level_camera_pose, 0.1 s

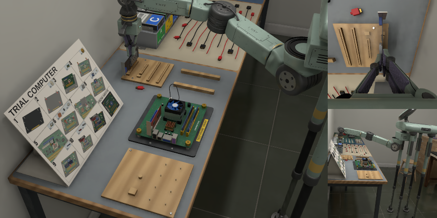R -141 848 1352, 1 100 0, -94 0 34, 1. Base. Camera 936, 0 65 76, 100 1 0
R465712588501600500406500534001 B500500500

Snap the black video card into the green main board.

R465707586500600500406500534000
